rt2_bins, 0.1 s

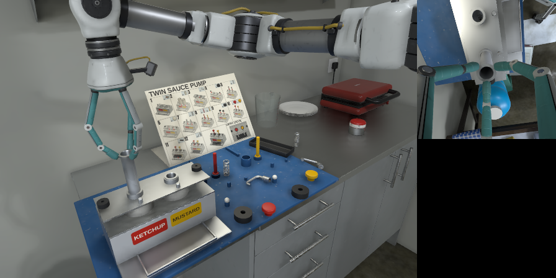R 568 -320 255, 0 0 -100, 15 99 0, 29, tips 0 -21 199, 17 11 199, -19 11 199. Base. Camera 381 203 525, 1 -90 -43, -100 2 -6

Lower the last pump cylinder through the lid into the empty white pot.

0 128 128 126 128 128 128 235 128 128 128 128 128 128 128 128 128 128 128 128
